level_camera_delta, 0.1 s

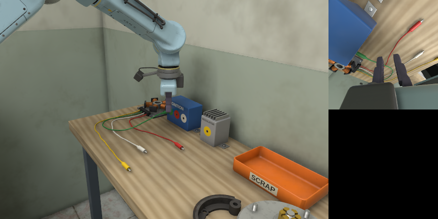R 17 288 741, 2 100 0, -3 0 -100, 21. Camera 1230, 0 38 93, 100 -1 0

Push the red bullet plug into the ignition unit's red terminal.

R511504469500530501500
